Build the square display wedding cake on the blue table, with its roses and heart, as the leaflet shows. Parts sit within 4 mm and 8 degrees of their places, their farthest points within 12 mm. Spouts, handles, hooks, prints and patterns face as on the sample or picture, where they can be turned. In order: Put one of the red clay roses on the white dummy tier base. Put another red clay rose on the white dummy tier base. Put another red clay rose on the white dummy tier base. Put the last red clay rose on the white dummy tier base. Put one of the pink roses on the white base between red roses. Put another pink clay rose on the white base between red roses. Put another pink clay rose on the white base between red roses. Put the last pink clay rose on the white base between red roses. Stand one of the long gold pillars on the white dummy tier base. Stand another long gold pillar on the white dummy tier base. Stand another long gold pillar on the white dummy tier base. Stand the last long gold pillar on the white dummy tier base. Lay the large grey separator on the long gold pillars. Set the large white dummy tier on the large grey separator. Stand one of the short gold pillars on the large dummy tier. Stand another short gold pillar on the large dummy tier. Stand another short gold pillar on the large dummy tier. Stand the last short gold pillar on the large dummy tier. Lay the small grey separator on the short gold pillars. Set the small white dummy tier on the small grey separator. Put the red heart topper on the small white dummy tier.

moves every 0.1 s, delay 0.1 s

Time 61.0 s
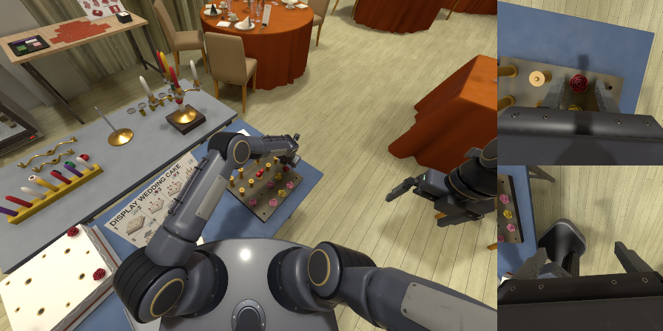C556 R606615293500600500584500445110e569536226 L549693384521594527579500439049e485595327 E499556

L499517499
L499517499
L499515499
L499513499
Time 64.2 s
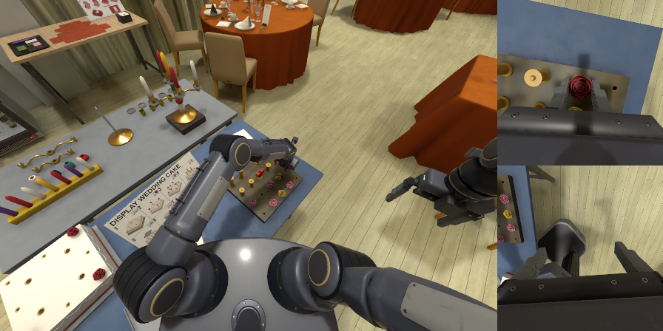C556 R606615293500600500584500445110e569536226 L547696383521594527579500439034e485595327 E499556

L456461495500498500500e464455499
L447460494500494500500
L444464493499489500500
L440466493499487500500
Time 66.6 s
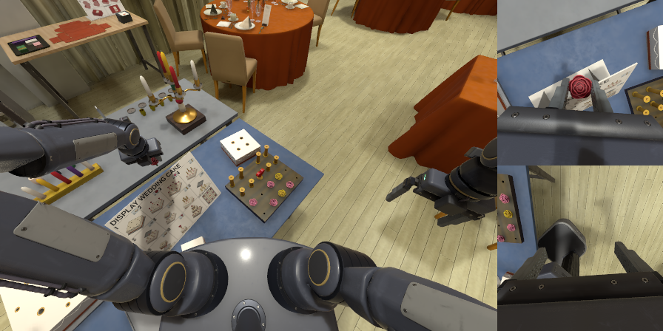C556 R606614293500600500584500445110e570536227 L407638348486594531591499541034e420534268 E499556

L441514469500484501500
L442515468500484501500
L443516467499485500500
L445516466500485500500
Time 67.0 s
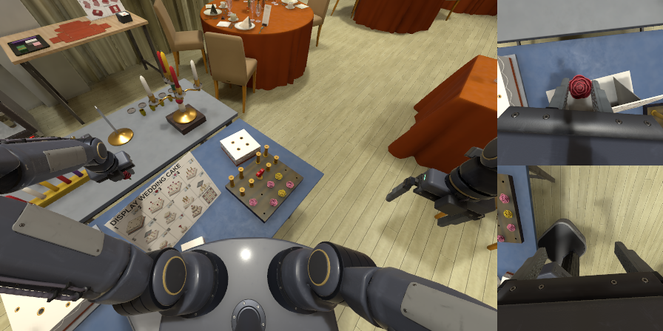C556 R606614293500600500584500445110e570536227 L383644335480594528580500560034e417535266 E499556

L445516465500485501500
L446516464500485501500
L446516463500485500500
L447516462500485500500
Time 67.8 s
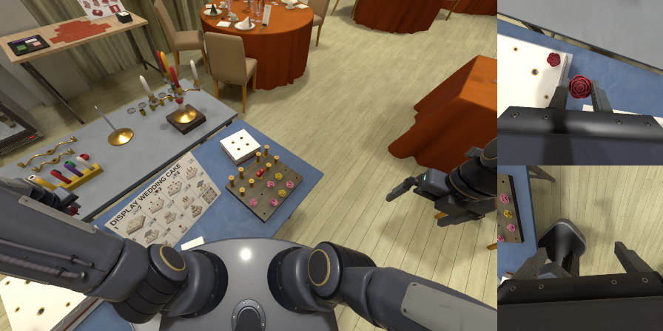C556 R606614293500600500584500445110e570536227 L339657305470594516547500588034e403544272 E499556

L452516458500486500500
L453516457500486501500
L453516456500485501500
L453516455500485500500e470529491
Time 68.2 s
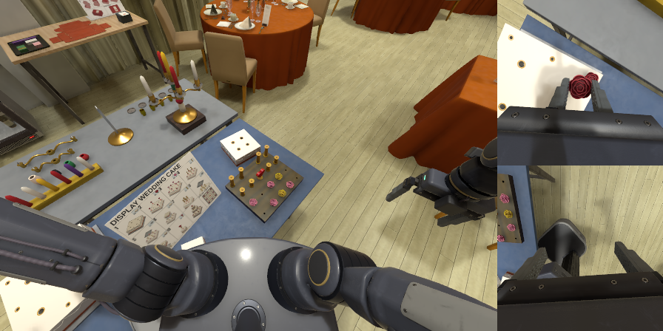C556 R606614293500600500584500445110e570536227 L318665287467594510528500596034e391553272 E499556

L454516454500485500500
L456515454500486501500
L459514457500488501500
L465512462500493501500
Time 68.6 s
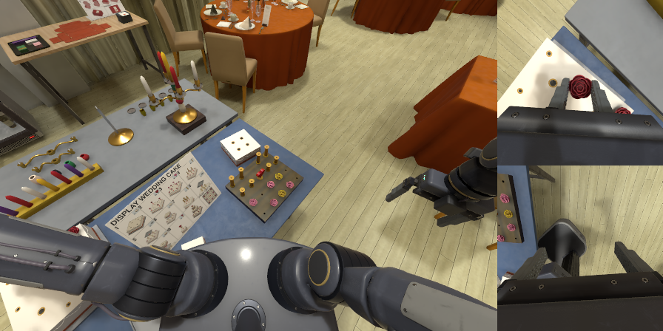C556 R606615293500600500584500445110e570536227 L299672269466594503507500600034e379566268 E499556

L472510469
L481507478
L488504486
L494501493
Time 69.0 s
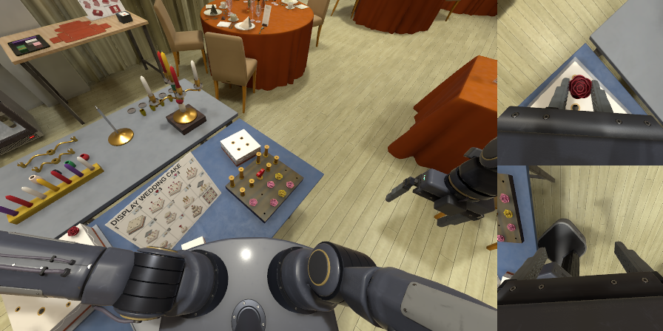C556 R606615293500600500584500445110e570536227 L287677255466594501501500600034e372578262 E499556

hold
hold
hold
hold
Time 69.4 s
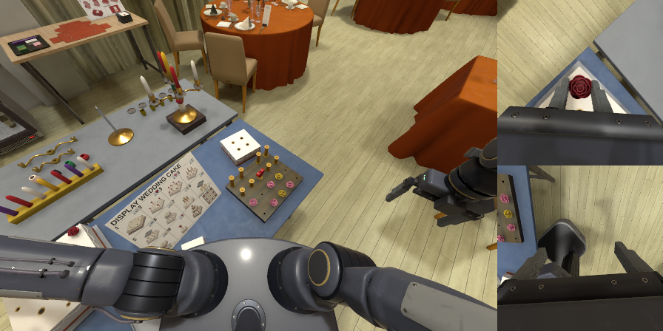C556 R606615293500600500584500445110e570536227 L285677254466594501501500600034e371580261 E499556

hold
L503499501
hold
L502498501
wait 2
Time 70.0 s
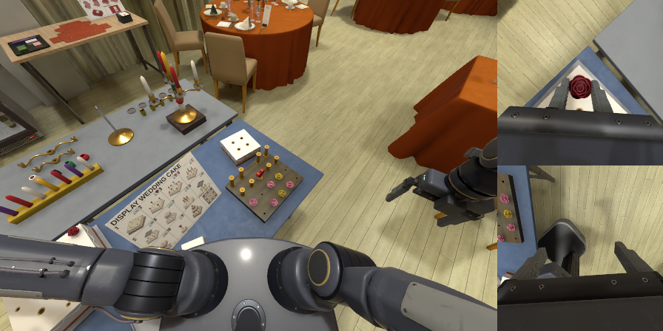C556 R606615293500600500584500445110e570536227 L286677254466594501501500600034e371579261 E499556

L500503500
L500508500
L500512500500499500500
L501512500
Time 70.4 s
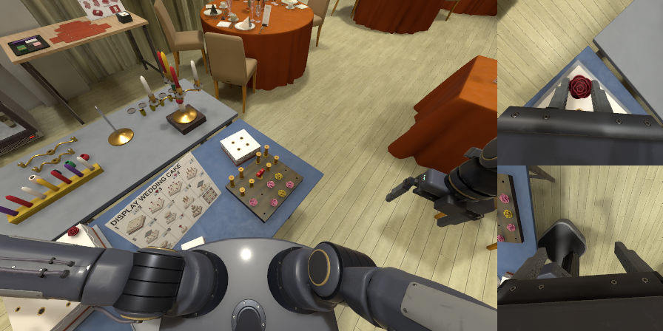C556 R606615293500600500584500445110e570536227 L285679254466594501501500600034e370580261 E499556

L501512500
L501510500
L501510499
L501510499
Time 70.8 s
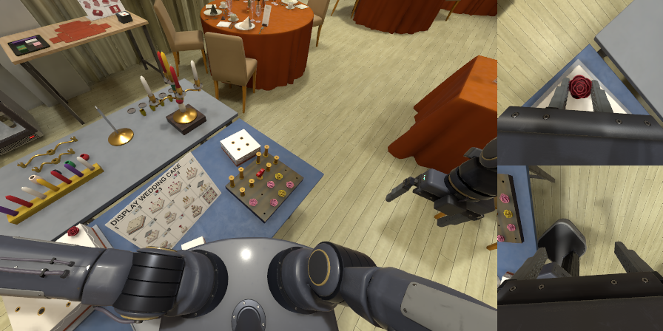C556 R606615293500600500584500445110e570536227 L285684254466594500500500600034e369584261 E499556

L501511500
L501510500
L501509500
L501507500
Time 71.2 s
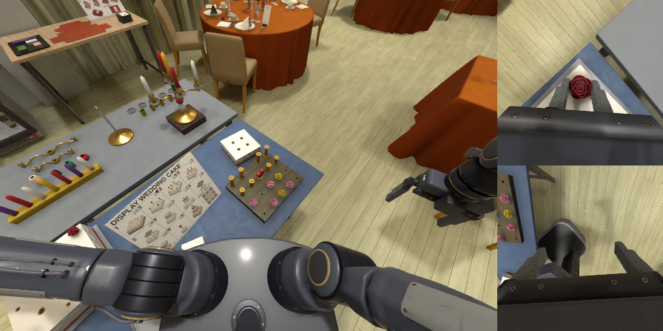C556 R606615293500600500584500445110e570536227 L285688254466594500500500600034e368587261 E499556

hold
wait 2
L501502500
L501500500500500499515
L501499500
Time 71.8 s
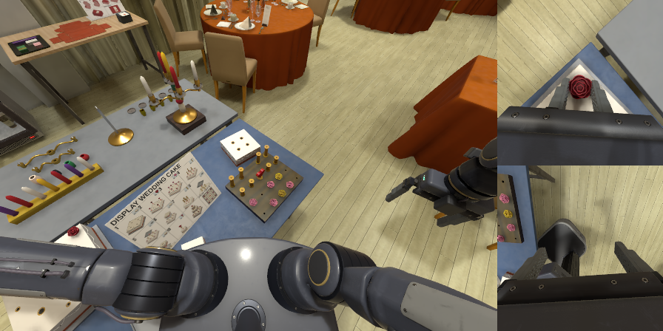C556 R606615293500600500584500445110e570536227 L285689254465594500500500600034e368587261 E499556

hold
hold
hold
hold
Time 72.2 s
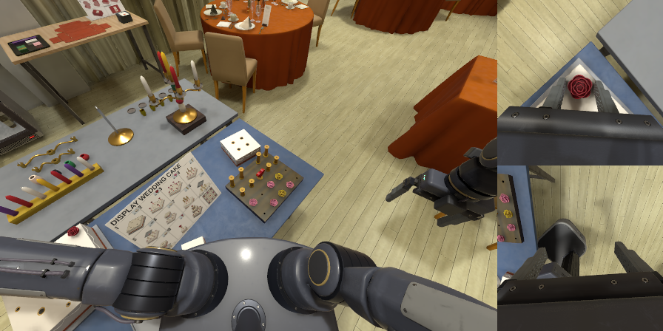C556 R606615293500600500584500445110e570536227 L285689254466594500500500600049e368587261 E499556

L501498500
L501494500
L501490500
L501485500
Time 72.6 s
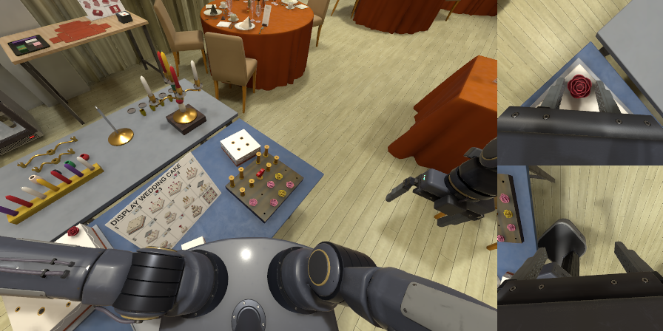C556 R606615293500600500584500445110e570536227 L285688254466594500500500600049e368587261 E499556

L502483501
L506481507
L513479515500501500500
L523477527500502500500
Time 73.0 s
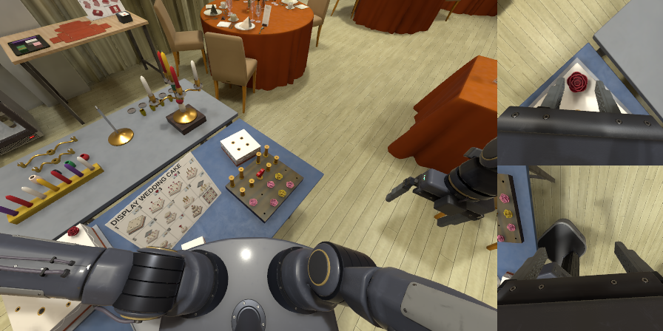C556 R606615293500600500584500445110e570536227 L287681256466594500500500600049e370582262 E499556

L532477536500504500500
L540478544500509499500
L543481546499514498500
L545483546499516497500
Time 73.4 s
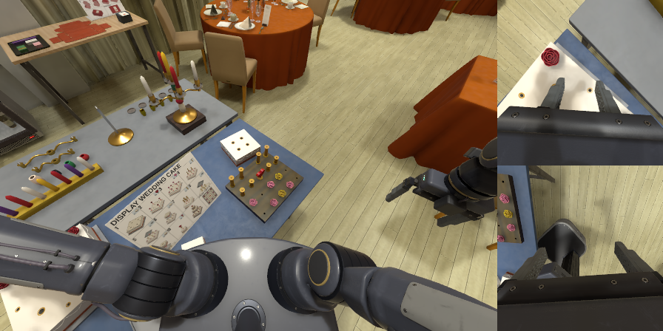C556 R606615293500600500584500445110e570536227 L300672271467594503509500600049e378568268 E499556

L547483546500517497500
L549483545500517497500
L550482544499517497500
L550483542499517497500
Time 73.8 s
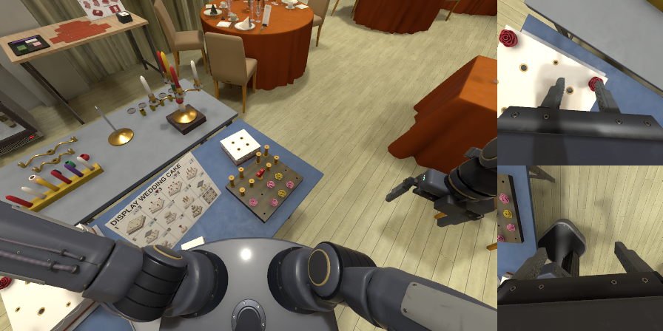C556 R606615293500600500584500445110e570536227 L319666290472595510533500595049e388555272 E499556

L551483541499517497500
L551483538499517497500
L554482537499518497500
L555483536498518498500
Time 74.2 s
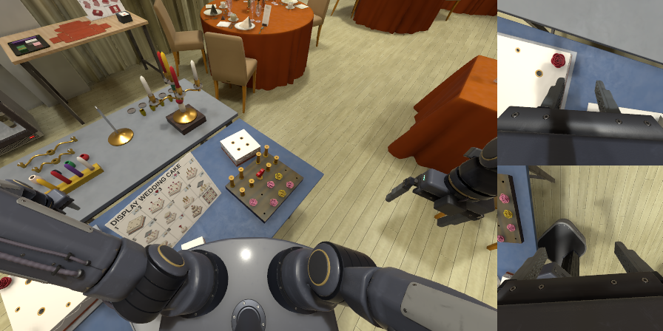C556 R606615293500600500584500445110e570536227 L340659307478597514555500584049e399546273 E499556

L555483534498518498500
L557483533498518497500
L558483530498518497500
L559484528498518498500
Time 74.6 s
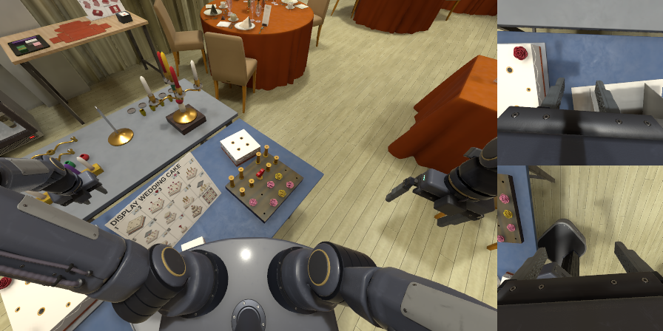C556 R606615293500600500584500445110e570536227 L363652321485598516574500567049e408540271 E499556

L559484526498518498500
L561487525498519498500
L561490522498519498500
L564493521498519499500
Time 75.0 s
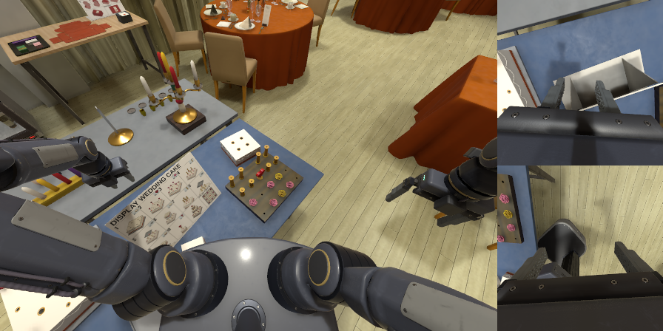C556 R606615293500600500584500445110e570536227 L388646332492598516589500545049e414536268 E499556

L564496519497519499500
L564499516497519499500
L565500514497519498500
L566502512497519499500
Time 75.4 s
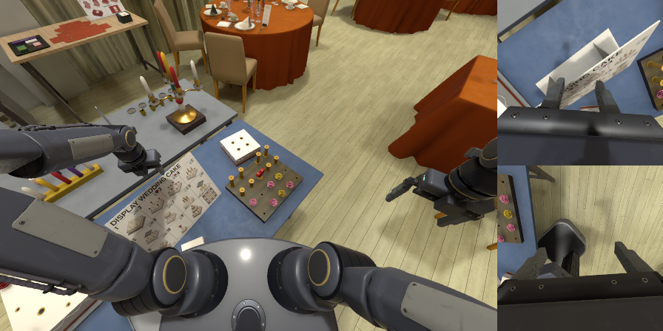C556 R606615293500600500584500445110e570536227 L414645339497599514598501519049e417536271 E499556

L565505510498518499500
L565510507498518499500
L562516504497518500500
L562523503497518500500e517511539
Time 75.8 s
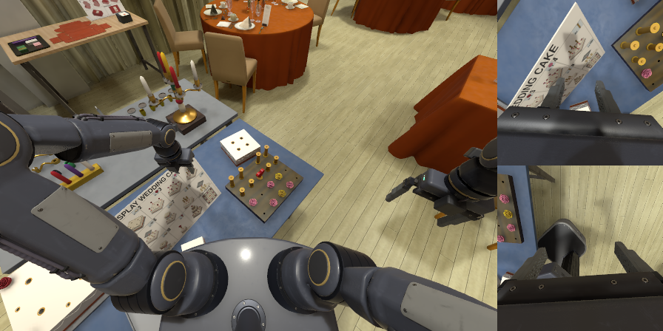C556 R606615293500600500584500445110e569536227 L441648343500599510600500493049e421537280 E499556

L561527502498517500500e521514542
L558529500498515500500
L558530498498516500500
L558531496498516500500
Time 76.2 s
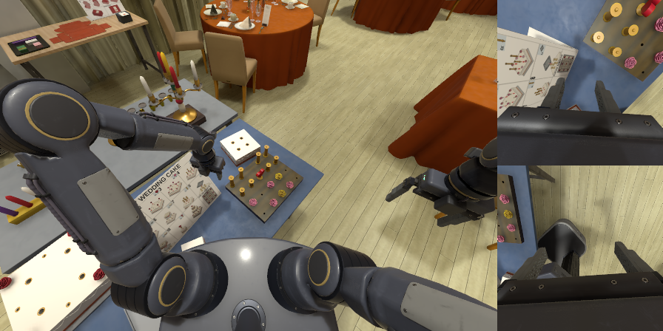C556 R606615293500600500584500445110e569536227 L466659344501600506595501469049e430542297 E499556

L556531495498515500500
L557531494499515500500
L556530493499515501500
L557531491499515501500
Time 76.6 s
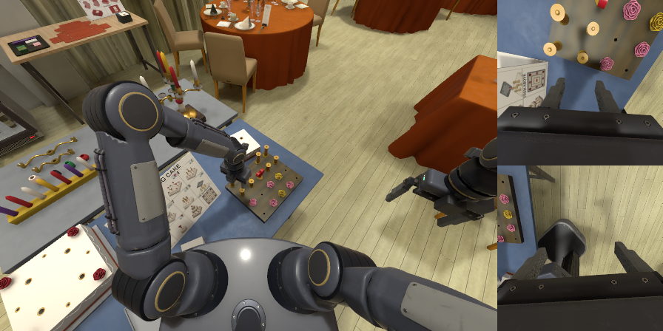C556 R606615293500600500584500445110e569536227 L490672342502600503586500449049e446551312 E499556

L555530490498514501500
L555530488498514500500
L552528489499512500500
L544524489500507500500
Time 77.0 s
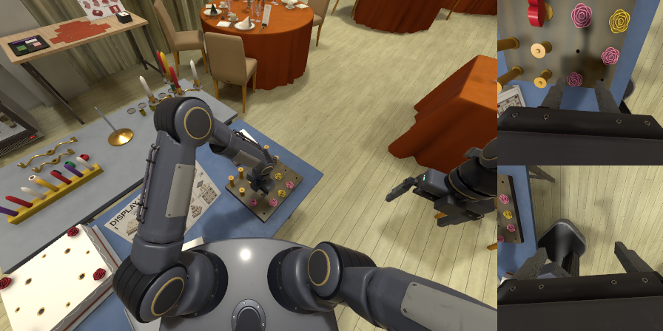C556 R606615293500600500584500445110e569536227 L513685338500600500574500432049e466563320 E499556

L535519491
L526514493
L516509496
L507504497
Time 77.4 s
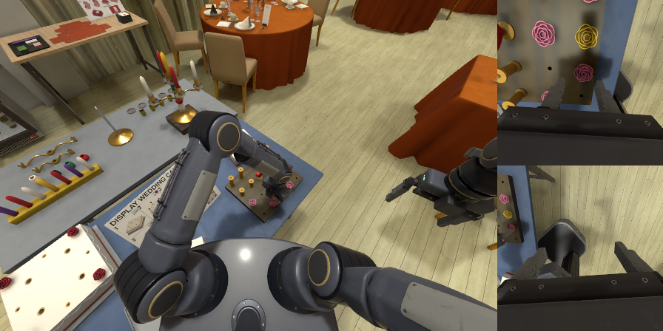C556 R606615293500600500584500445110e569536227 L527693335499600500571500430049e480572321 E499556

hold
hold
hold
hold
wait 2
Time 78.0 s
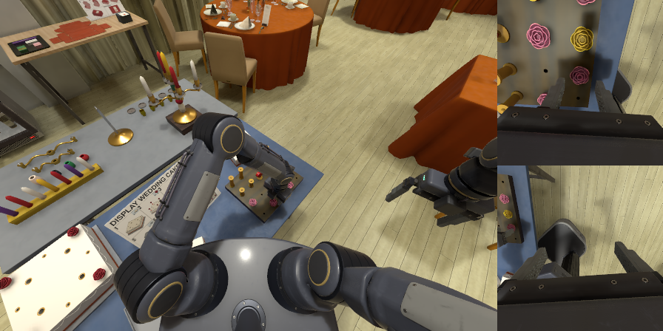C556 R606615293500600500584500445110e569536227 L528694335500600500571500430049e482573320 E499556

L498499498
hold
hold
hold
L499507499
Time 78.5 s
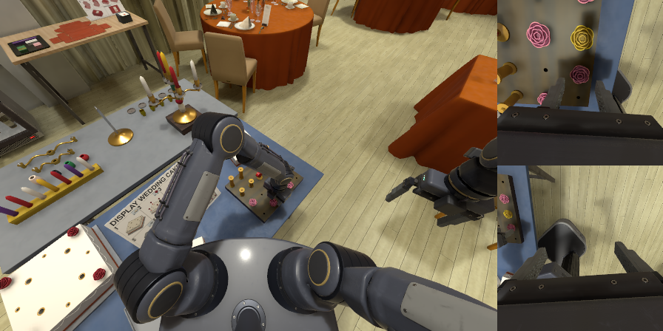C556 R606615293500600500584500445110e569536227 L528694335500600500571500430049e482573320 E499556

L499514499e503512505
L499518499
L499517500
L499515499
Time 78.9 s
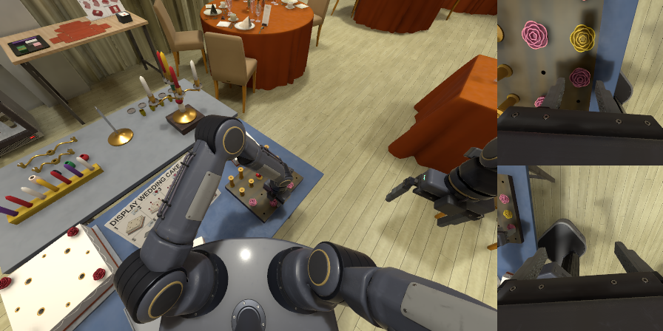C556 R606615293500600500584500445110e569536227 L528698334500600500571500430049e483577322 E499556

L499513499
L499511500
L499510500
L499506499
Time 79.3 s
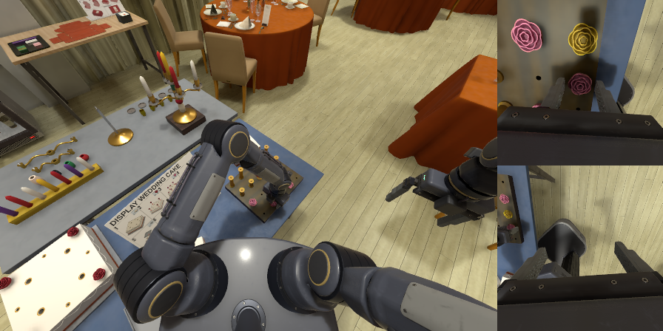C556 R606615293500600500584500445110e569536227 L528704335500600500571500430049e485581323 E499556

hold
hold
L499499499500500500481
hold
hold
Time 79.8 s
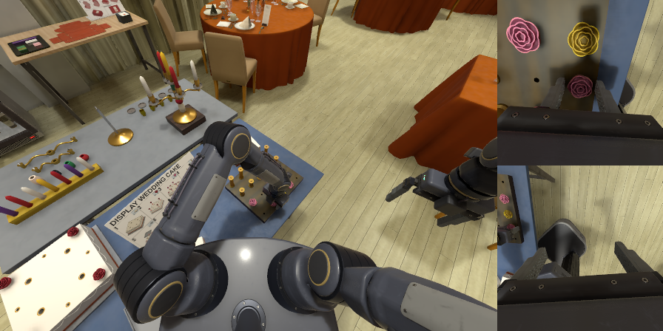C556 R606615293500600500584500445110e569536227 L527706334500600500571500430049e485582323 E499556

hold
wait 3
L500499499500500500494
hold
hold
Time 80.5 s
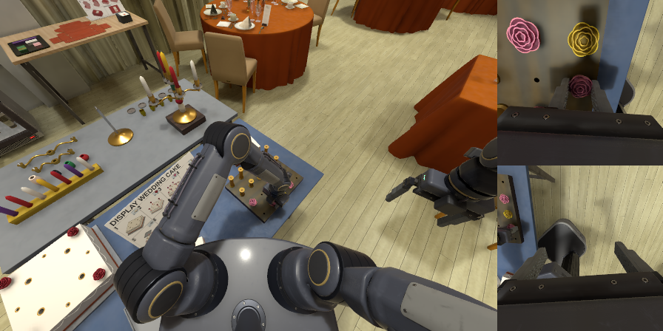C556 R606615293500600500584500445110e569536227 L528706334500600500571500430034e485582323 E499556

L499500500
L499499500
L499496499
L499491499
L499483499
L497477500
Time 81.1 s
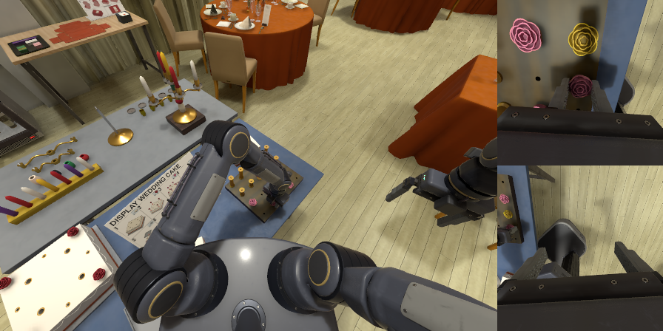C556 R606615293500600500584500445110e569536227 L527704335500600500571500430034e485581323 E499556

L489473503
L478471508
L465467514500498500500
L455462518500496500500
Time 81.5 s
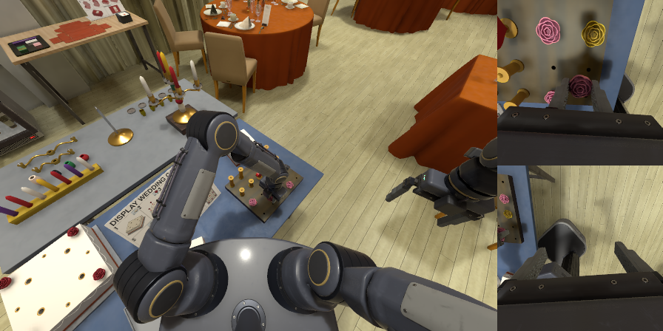C556 R606615293500600500584500445110e569536227 L521693337500600500571500430034e478573322 E499556

L448462519500491500500
L446463518500487500500
L444463517500485500500
L443462517500484501500
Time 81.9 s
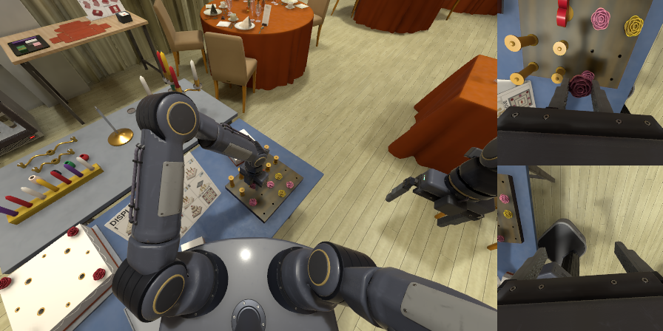C556 R606615293500600500584500445110e569536227 L501677345500600500581500441034e459560319 E499556

L444464514500484501500
L443463513500484500500e456480477
L441463511500483500500e457482474
L441463509500482500500
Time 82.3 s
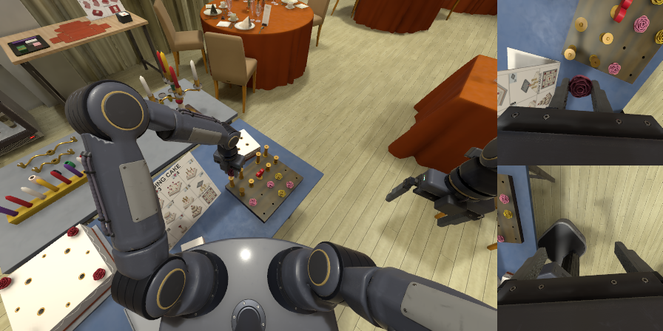C556 R606615293500600500584500445110e569536227 L477662351500600500592500461034e440550311 E498556

L441464507500482501500
L441464505500481501500
L440466502500480500500
L438470498500479500500
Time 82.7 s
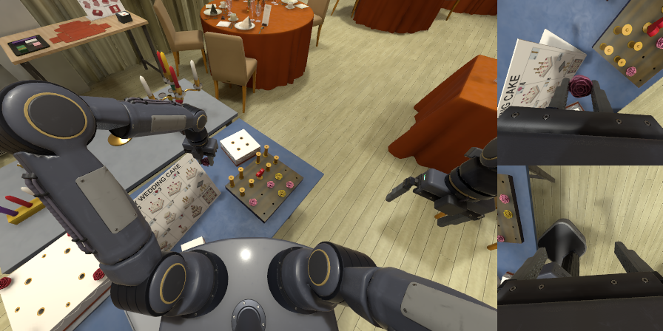C556 R606615293500600500584500445110e569536227 L453647354500600500599500487034e427543298 E499556

L436477494500478500500
L435485490500477500500
L433492485500475500500
L433497480500474501500
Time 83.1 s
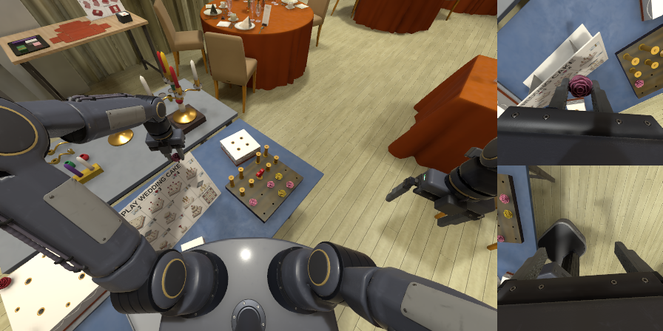C556 R606615293500600500584500445110e569536227 L427639351501600500598499519034e419540286 E499556

L436500474500474501500
L440502469500474500500
L442504463500474500500
L445507459499475500500
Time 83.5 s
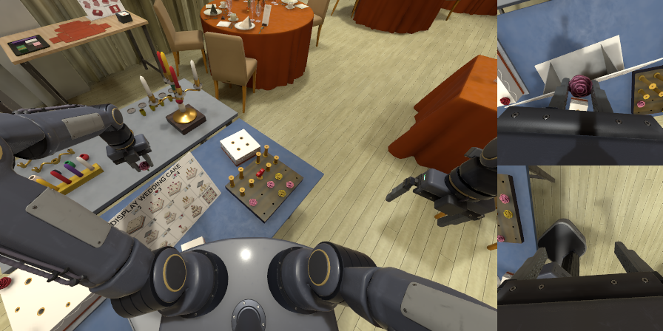C556 R606615293500600500584500445110e570536227 L401639340500600500584499554034e415538277 E499556

L450509455499475501500
L452511451500475501500
L457511447500476500500
L460512445500477500500
